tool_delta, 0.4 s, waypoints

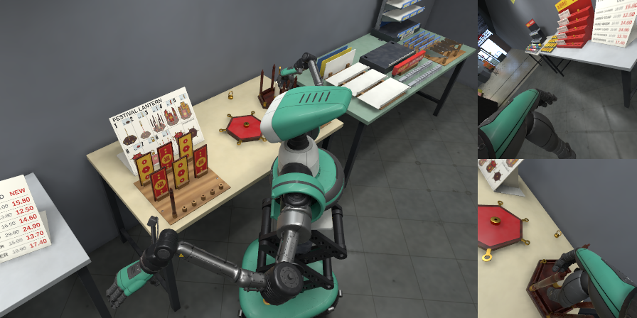R 290 1161 1793, -1 100 0, -92 -1 39, 31, tips 15 24 125, 23 69 126, 6 69 126, -10 41 65, -21 39 59. L -263 993 495, -1 100 0, 94 1 34, 96, tips 15 12 123, 21 -106 124, 4 -106 125, -13 -107 122, -28 -104 102. Base. Camera 1323, 2 69 72, 100 -3 0

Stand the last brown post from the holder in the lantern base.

R501500476500500500499t500500500i501499500m500501500r500500500l500500500 L500500500 B500500500
